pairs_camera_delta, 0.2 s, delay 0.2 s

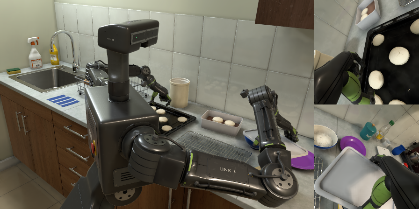R 421 138 970, -2 92 39, 95 -11 30, 96, tips 16 -26 115, 22 120 115, 4 120 117, -12 120 114, -28 112 97. L 21 3 1557, -1 87 49, -99 -7 10, 38, tips 15 -10 114, 15 -83 115, 6 -43 74, -10 -40 66, -21 -39 60. Base. Camera 1575, 3 -92 -40

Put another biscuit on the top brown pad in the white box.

R: position x=+0 y=+0 z=+0 thumb thumb_x=-3 thumb_y=+3 thumb_z=+1 index index_x=+1 index_y=-9 index_z=+4 middle middle_x=+0 middle_y=-6 middle_z=+2 ring ring_x=+0 ring_y=-5 ring_z=+2 little little_x=+0 little_y=+0 little_z=+0 | L: position x=+1 y=+8 z=+4 grip=-1 thumb thumb_x=+0 thumb_y=+0 thumb_z=+0 index index_x=+0 index_y=+0 index_z=-1 middle middle_x=+0 middle_y=+0 middle_z=+0 ring ring_x=+0 ring_y=+0 ring_z=+0 little little_x=+0 little_y=+0 little_z=+0 | base forward=+0 left=+0 turn_left=+0.0
